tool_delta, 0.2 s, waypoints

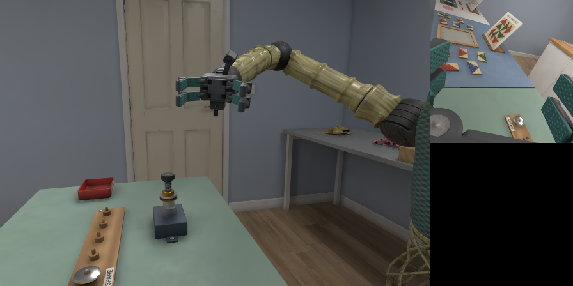R -10 13 536, -18 16 -97, -98 -8 17, 112. Camera 313, 0 19 98, 100 0 0

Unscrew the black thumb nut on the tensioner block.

R501533513482495506500
